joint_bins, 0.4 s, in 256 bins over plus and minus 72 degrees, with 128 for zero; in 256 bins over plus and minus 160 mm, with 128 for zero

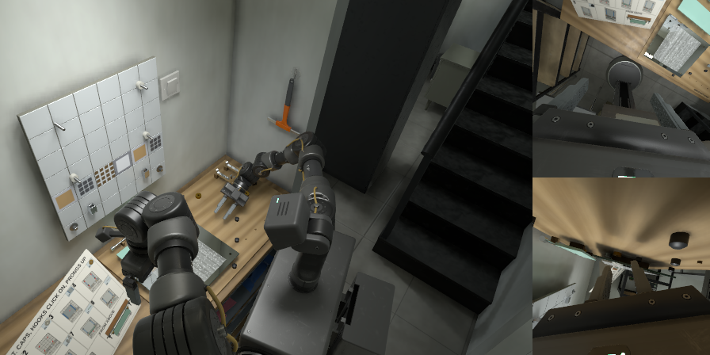R joints 76 74 -122 82 -7 53 15, 452 -446 67, 23 83 -50, -90 -1 -43, 34. L joints 168 15 -127 112 -48 65 -172, 363 134 524, 0 0 -100, 0 -100 0, 110. Torso joints 757. Base. Camera 48 507 1315, 18 -69 -70, -93 -35 12

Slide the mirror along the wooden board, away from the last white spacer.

133 130 127 130 123 128 126 79 128 128 128 128 128 128 128 255 128 128 128 128
